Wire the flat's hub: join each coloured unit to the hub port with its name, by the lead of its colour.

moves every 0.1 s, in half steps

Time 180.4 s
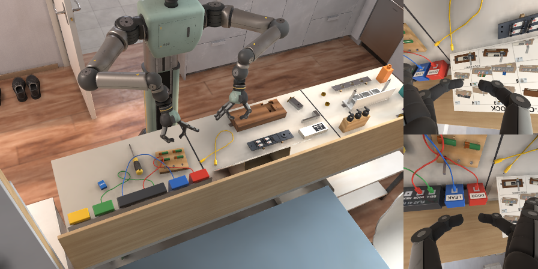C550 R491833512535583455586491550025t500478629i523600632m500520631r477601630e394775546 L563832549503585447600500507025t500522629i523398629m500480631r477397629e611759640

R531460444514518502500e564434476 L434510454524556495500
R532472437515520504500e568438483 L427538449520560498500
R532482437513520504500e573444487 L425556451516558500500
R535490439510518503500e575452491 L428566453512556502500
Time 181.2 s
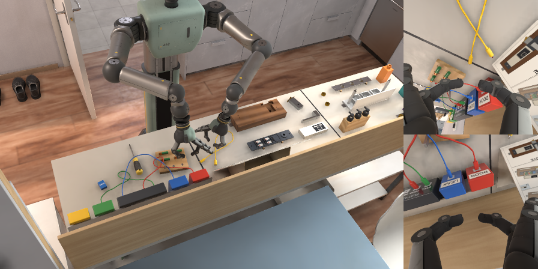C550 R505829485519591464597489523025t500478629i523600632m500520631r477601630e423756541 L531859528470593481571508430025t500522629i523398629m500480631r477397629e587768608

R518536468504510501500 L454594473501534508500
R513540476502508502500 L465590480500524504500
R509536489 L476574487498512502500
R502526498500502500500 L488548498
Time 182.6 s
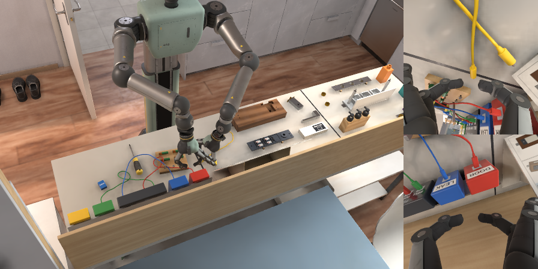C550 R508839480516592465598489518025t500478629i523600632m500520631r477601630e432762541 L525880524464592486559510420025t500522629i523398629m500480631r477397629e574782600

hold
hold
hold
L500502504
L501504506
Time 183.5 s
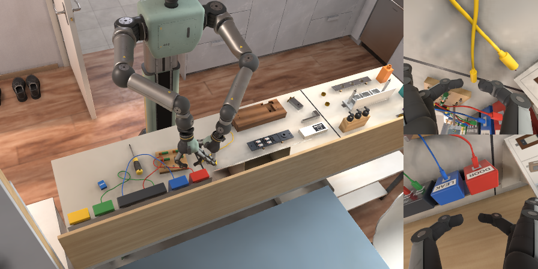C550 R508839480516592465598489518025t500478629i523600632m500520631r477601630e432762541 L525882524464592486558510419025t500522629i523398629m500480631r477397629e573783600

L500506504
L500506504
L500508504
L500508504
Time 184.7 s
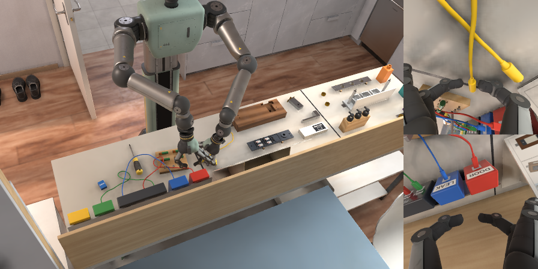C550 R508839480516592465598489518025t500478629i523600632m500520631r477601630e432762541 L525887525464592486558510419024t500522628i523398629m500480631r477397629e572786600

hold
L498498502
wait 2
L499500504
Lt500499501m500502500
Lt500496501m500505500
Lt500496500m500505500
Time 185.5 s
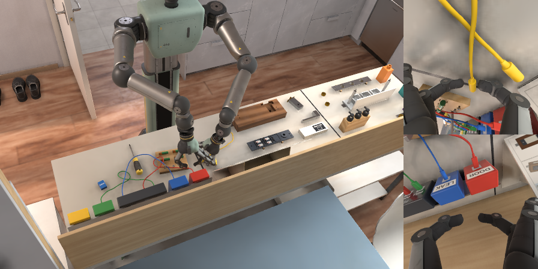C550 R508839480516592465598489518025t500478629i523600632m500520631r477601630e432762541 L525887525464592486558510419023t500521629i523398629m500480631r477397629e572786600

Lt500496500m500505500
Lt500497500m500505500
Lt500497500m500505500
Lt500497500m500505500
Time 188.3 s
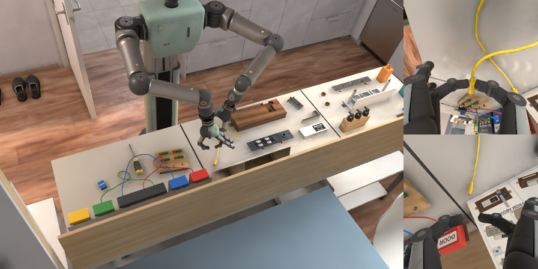C550 R535860523522594473598479506025t500478629i523600632m500520631r477601630e448776544 L540872567464592485558510419007t500515629i523424646m500491630r477423646e607777633

R548590512482494516500 L519504558i500499499r500499500
R530586500487496512500 L509506539
R515570494493498507500 L502504520
R503546496496500502500 L497504508i500499500
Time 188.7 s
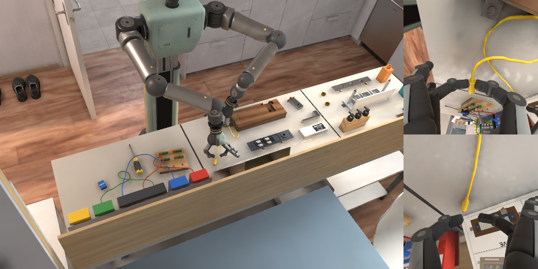C550 R543879523513593464599490510025t500478629i523600632m500520631r477601630e464785552 L543873576464592485558510419007t500515629i523424645m500491630r477422645e611776641

R498522498 L496502502
R496508500
hold
hold
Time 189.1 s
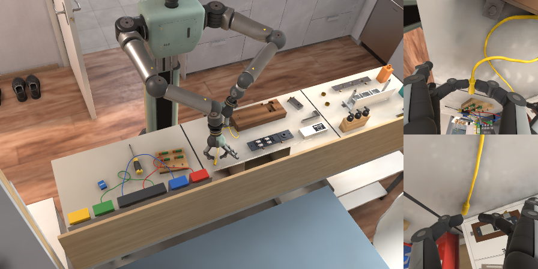C550 R543882523513592464599490510025t500478629i523600632m500520631r477601630e465787553 L543874577464592486558510419007t500515629i523423645m500491630r477422645e611777641

hold
L498500500
R496498499 L496500499
hold
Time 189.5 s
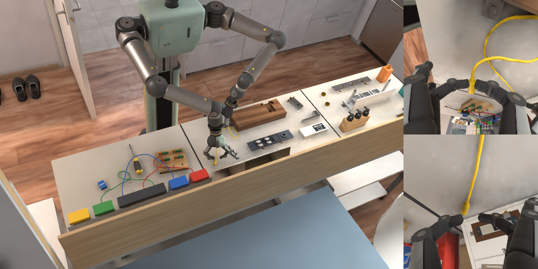C550 R543882523513592464599490510025t500478629i523600632m500520631r477601630e465787553 L543874576464592486558510419007t500515629i523423645m500491630r477422645e611777641

L496498500
hold
hold
R496500502500504500500
R494504503500514500500
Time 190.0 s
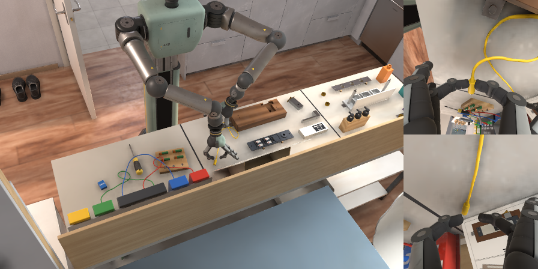C550 R543882523513592464599490509025t500478629i523600632m500520631r477601630e465787553 L543874576464592486558510419007t500515629i523423645m500491630r477422645e611777641

R494508503500522500500
R496510500500524500500
R496510500500520500500
R496508502500512498500
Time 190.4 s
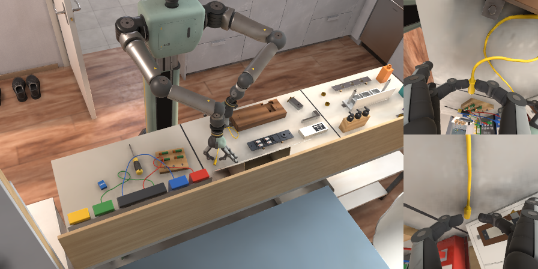C550 R543885523507592462599490492025t500478629i523600632m500520631r477602630e469790556 L543874576464592486558510419007t500515629i523423645m500491630r477422645e611777641

R494508501500508500500r500499501
R494510501
R496510500r500499501
R498510500500500500500r500499501
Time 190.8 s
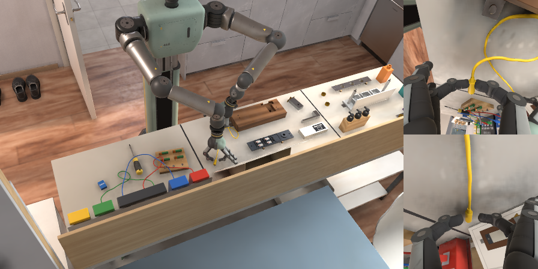C550 R542887523506592462599489490025t500478629i523600632m500520631r477603629e470791557 L543874576464592486558510419007t500515629i523423645m500491630r477422645e611777640

R498510500
R496510500r500499501
R496510500r500499501
R496508500
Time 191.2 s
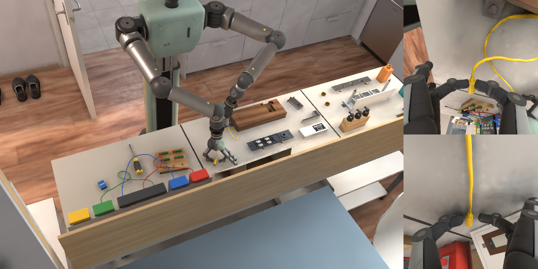C550 R542889523506592462599489490024t500478628i523600632m500520631r477603629e470792558 L543874576464592486558510419007t500515629i523423645m500491630r477422645e611777640

R498498502500500500500r500499500
hold
R498498500r500498501
Rr500497502
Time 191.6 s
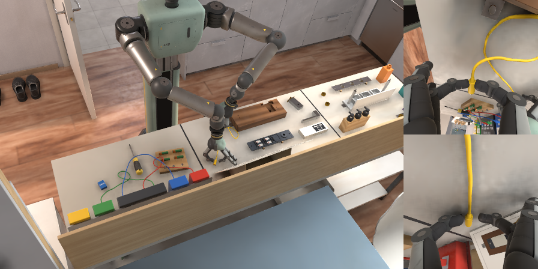C550 R543889523506592462599489490024t500478629i523600632m500520631r477600632e470792557 L543874576464592486558510419007t500515629i523423645m500491630r477422645e611777640

Rr500497501
Rr500504495
Rt500500501r500507492
Rr500508491
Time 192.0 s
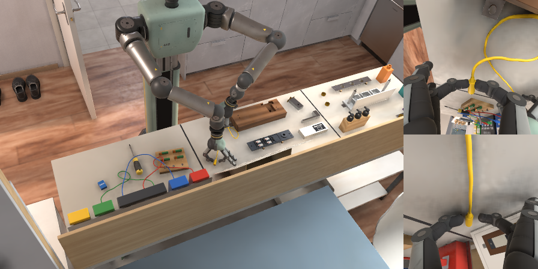C550 R542889523506592462599489490024t500479629i523600632m500520631r477598633e470792557 L543874576464592486558510419007t500515629i523423645m500491630r477422645e611777641

Rr500506495
R498500500r500502498
R498502500r500503497
R496504502
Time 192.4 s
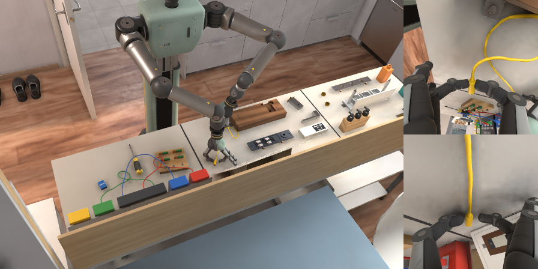C550 R542889523506592462599489490024t500479629i523600632m500520631r477602629e470792558 L543874576464592486558510419007t500515629i523423645m500491630r477422645e611777641

hold
R496506502t500499501
R498508502
R498498500
Rt500498502
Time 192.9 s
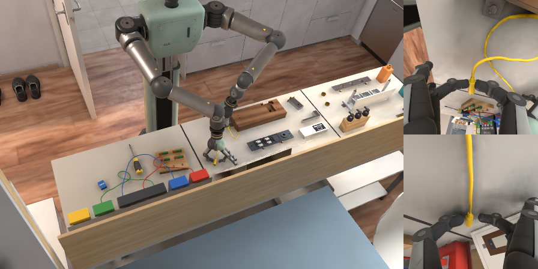C550 R542889523506592462599490490024t500479629i523600632m500520631r477603629e470792558 L543874576464592486558510419007t500515629i523423645m500491630r477422645e611777640

hold
hold
R496500502
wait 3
R496502502t500501501i500503497m500498500
Rt500505500m500495500
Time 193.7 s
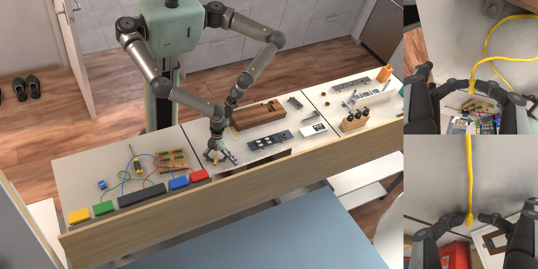C550 R542889522506592462599489490023t500479629i523600632m500519631r477603629e470792558 L543874576464592486558510419007t500515629i523423645m500491630r477422645e611777641

Rm500495500
Ri500503497m500495500
Rt500503500m500495500
Rm500495500
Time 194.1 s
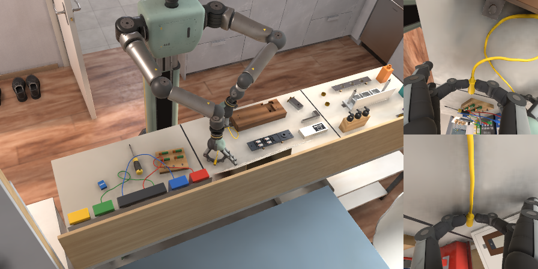C550 R542889523506592462599489490012t500484628i523599632m500513631r477603629e470793558 L543874576464592486558510419007t500515629i523423645m500491630r477422645e611777641

Rt500503501m500495500
Rt500498500m500499499
Rt500501499i500503498m500496497r500498502
Rt500503498i500499500m500492495r500494505
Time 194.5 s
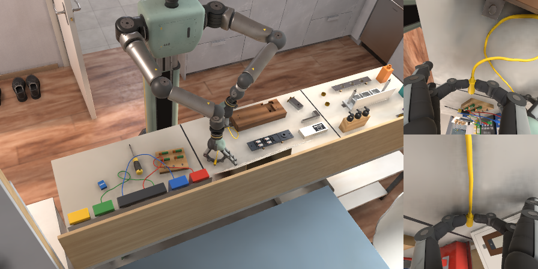C550 R542889523506592462599489490010t500484628i523600632m500511630r477602629e470793558 L543874576464592486558510419007t500515629i523423645m500491630r477422645e611777641

Rt500505498i500496503m500491495
Ri500494505r500494505
Rt500506497i500494505m500491496r500494505
Ri500493505r500494505
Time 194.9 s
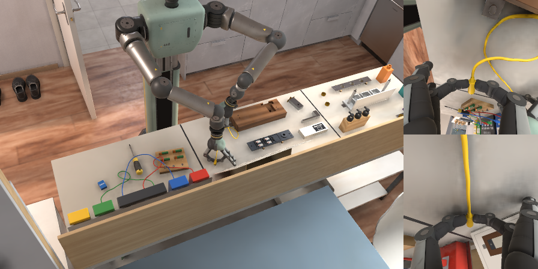C550 R542889523506592462599489490008t500484628i523595635m500510630r477597634e470793558 L543874576464592486558510419007t500515629i523423645m500491630r477422645e611777641

Rr500494505
R496498500t500508496m500488494r500493505 L498496500
R494482501t500515491i500495503m500479486r500495504 L498480500
R490460501t500520486i500494504m500472477 L498460500
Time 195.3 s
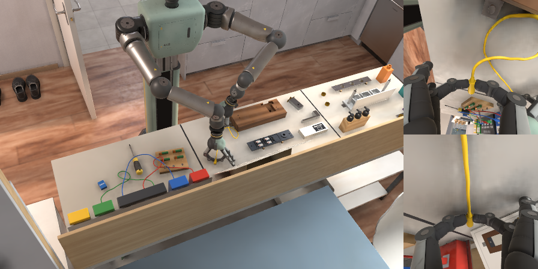C550 R542888523507592462599489490008t500485628i523591638m500510630r477591638e469792557 L543873576464592486558510419007t500515629i523423645m500491630r477422645e611776641

R476430503t500519487i500493504m500473479r500497502 L498436498
R460410505t500517489i500493504m500476483r500497502 L498418496500498500500t500490494m500514492
R442400501502492500500t500513492i500493504m500480488r500496502e442432455 L497412492502488498500
R426402501504486501500i500494503m500480487r500497502e430398452 L499416490503476496500
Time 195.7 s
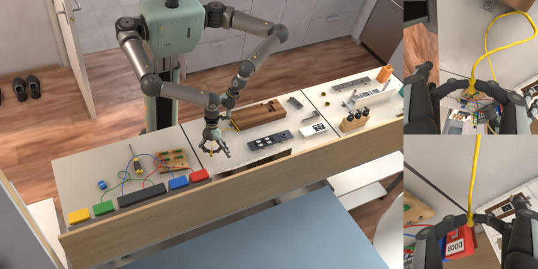C550 R533868523508592463599489494007t500485629i523582643m500510631r477587641e459782549 L543854575466593484563510423007t500515628i523423645m500490631r477422645e612769643

R411412501506482501500t500515490m500477484e416388458 L500428486503468496500
R404418504508478499500t500517488m500474481r500498501e401392468 L500434486503464496500
R398426505510476499500t500519486i500498501m500472478r500501500e382418476 L500442486503460496500e492468487
R394432505510476499500t500521484m500470474r500501499e371448486 L500448486501458496500t500489493m500516490e492468487
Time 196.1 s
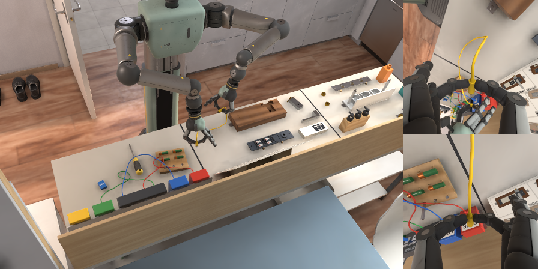C550 R516853524513594468599488507007t500485629i523579645m500510631r477585642e437760542 L544842572473594478580510441007t500515628i523423645m500490631r477422645e612761642

R392436503508474499500r500499500e362464495 L500452484500456496500t500487492m500519488
R389440502506472499500e362472507 L500458484500454498500t500485490m500522485
R392444503502470498500r500497502e366476521 L500464484498454498500t500483488m500524482
R390450506498468498500r500496502 L500468486496452499500t500482487m500527479
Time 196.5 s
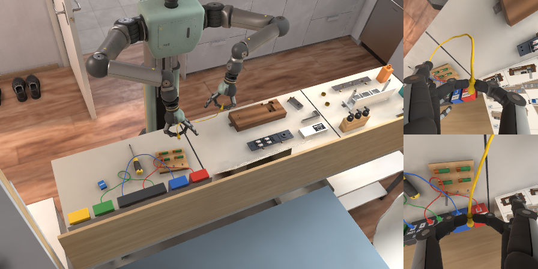C550 R490838525522594475594486530007t500485629i523578645m500510631r477584643e407753543 L545833567485594469597507476007t500515628i523423645m500490631r477422646e610756639

R386454506492468501500 L502470484494448501500t500480485m500529476
R386458506488468501500m500470475r500499500 L502476484492448503500
R396470505490468499500r500499500 L502488486492452503500e485480478
R412482505492472499500r500498501 L502496488492456503500e483470478
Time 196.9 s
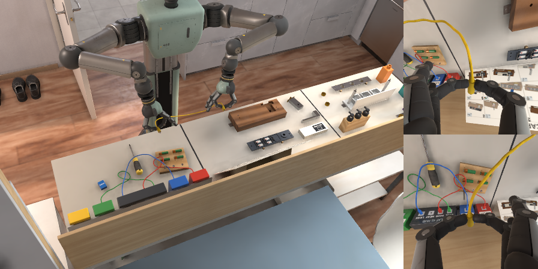C550 R466830526529592474584488553007t500486629i523578645m500510631r477581644e377754555 L546828563497592461599509513007t500514629i523423645m500490631r477422646e607752635

R442496503496484500500 L501504494494474501500e488482483
R472506503t500519485m500471477r500497501 L502510498498490500500
Rt500516488i500498501m500475482r500496501 Lt500482486m500528477
Rt500513491i500496501m500480487r500495502 Lt500485489i500503501m500524483r500502501
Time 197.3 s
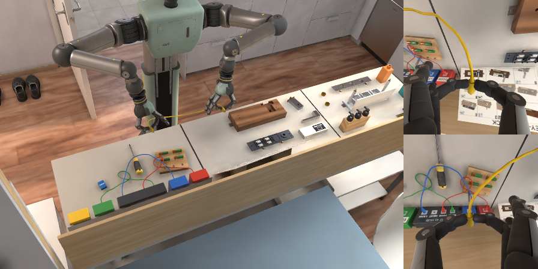C550 R460831526530592475582489557007t500486629i523578646m500510631r477577645e368757561 L546830562500591459597510521007t500514629i523423645m500490631r477422646e605750633

Rt500510493i500498501m500484491 Lt500488492i500505502m500519488r500504501
Ri500499500r500499500 Lt500491494i500503501m500515491r500503501
Ri500501499r500501499 Li500499500r500501500
R498498502 Lr500498499
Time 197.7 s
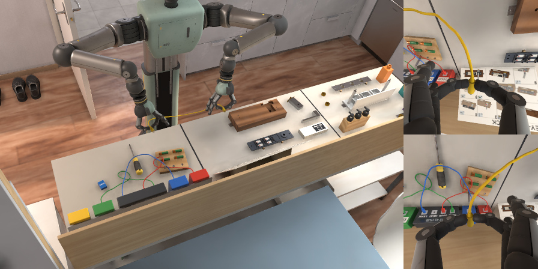C550 R460831526530592475582489557007t500485629i523575646m500510631r477575646e368756561 L546830562499591459597510521007t500515629i523425646m500490631r477426646e605750633

hold
Ri500502499r500502500 L502500504i500499499r500498499
hold
hold
